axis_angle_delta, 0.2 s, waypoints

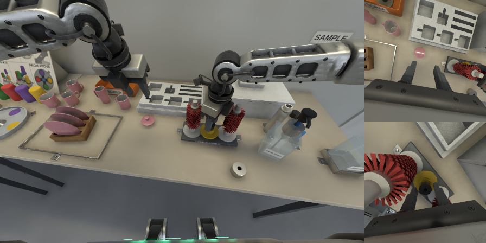R 413 -111 69, 0 0 -100, 80 -60 0, 42. L 443 127 186, 30 -8 -95, -16 -99 3, 44. Base. Head -1 50. Camera 117 -1 433, 64 -1 -76, -2 -100 0

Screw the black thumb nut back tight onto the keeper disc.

right position: 0.0 0.0 0.0; rotation: 0.00 0.00 1.00 28.5
left position: 0.0 0.0 0.0
base: 0.0 0.0 0.0
